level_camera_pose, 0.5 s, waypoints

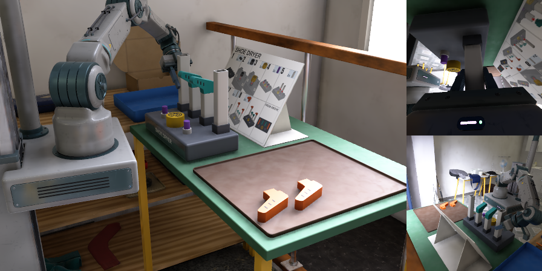R -78 398 1542, 32 71 -63, 89 1 46, 39. Base. Camera 560, -1 36 93, 100 2 0
R480599635532571437589501546039 B500500500

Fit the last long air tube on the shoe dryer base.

R480601636532571437589501546028
